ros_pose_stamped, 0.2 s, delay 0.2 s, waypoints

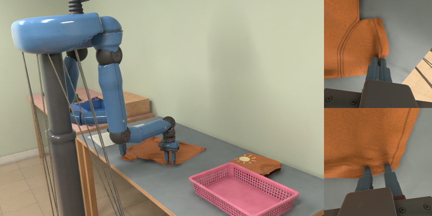R 407 -148 18, 0 0 -100, 60 -80 0, 26. L 246 110 36, 0 0 -100, -96 -27 0, 3. Base. Camera -482 -1525 759, 51 82 -25, 84 -54 -6
right_pose: {position: {x: 0.4067, y: -0.1479, z: 0.0181}, orientation: {x: 0.948, y: 0.319, z: 0.000, w: 0.001}}
right_gripper: {position: 0.0259}
left_pose: {position: {x: 0.2458, y: 0.1102, z: 0.0359}, orientation: {x: -0.795, y: 0.606, z: 0.001, w: 0.001}}
left_gripper: {position: 0.0034}
base: {forward: 0.0000, left: 0.0000, turn_left: 0.000}

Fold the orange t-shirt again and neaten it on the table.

right_pose: {position: {x: 0.4065, y: -0.1476, z: 0.0130}, orientation: {x: 0.947, y: 0.322, z: 0.001, w: 0.001}}
left_gripper: {position: 0.0058}
base: {forward: 0.0000, left: -0.0003, turn_left: 0.000}
